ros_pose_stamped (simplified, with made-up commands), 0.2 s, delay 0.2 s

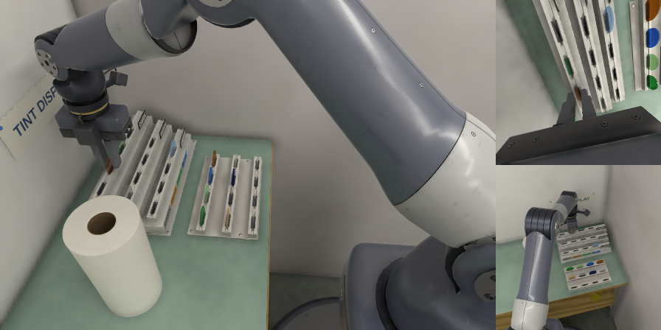R 601 -264 105, -1 1 -100, -100 1 1, 14. Base. Camera 317 182 563, 2 -71 -71, -100 -6 3
pose: {position: {x: 0.6009, y: -0.2638, z: 0.1052}, orientation: {x: 0.703, y: -0.711, z: -0.005, w: 0.000}}
gripper: {position: 0.0139}
base: {forward: 0.0000, left: 0.0000, turn_left: 0.000}

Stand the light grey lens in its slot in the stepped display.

pose: {position: {x: 0.6009, y: -0.2639, z: 0.1202}, orientation: {x: 0.703, y: -0.711, z: -0.005, w: 0.000}}
gripper: {position: 0.0229}
base: {forward: 0.0000, left: 0.0001, turn_left: 0.000}
